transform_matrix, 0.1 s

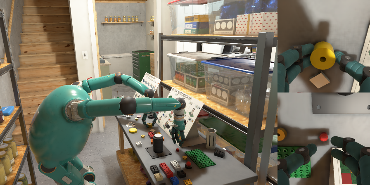R 605 -418 56, 0 1 -100, -9 100 1, 22, tips 0 -20 145, 12 19 146, -12 19 146. L 560 -55 23, 0 0 -100, 100 1 0, 30, tips 0 24 145, 12 -23 146, -12 -23 147. Base. Camera 80 -1427 683, 27 92 -27, 96 -29 -3
right matrix: -0.996 -0.092 0.001 0.605 -0.092 0.996 0.008 -0.418 -0.002 0.008 -1.000 0.056; gripper: 0.022; thumb: 0.000 -0.020 0.145; index: 0.012 0.019 0.146; middle: -0.012 0.019 0.146
left matrix: -0.007 1.000 0.003 0.560 1.000 0.007 0.003 -0.055 0.003 0.003 -1.000 0.023; gripper: 0.030; thumb: 0.000 0.024 0.145; index: 0.012 -0.023 0.146; middle: -0.012 -0.023 0.147
base: 0.000 0.000 0.000

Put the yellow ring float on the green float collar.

right matrix: -0.996 -0.092 0.001 0.605 -0.092 0.996 0.008 -0.418 -0.002 0.008 -1.000 0.057; index: 0.012 0.020 0.147; middle: -0.012 0.020 0.147
left matrix: -0.007 1.000 0.003 0.560 1.000 0.007 0.003 -0.051 0.003 0.003 -1.000 0.035; gripper: 0.015; thumb: 0.000 0.013 0.142; index: 0.012 -0.015 0.144; middle: -0.012 -0.015 0.144
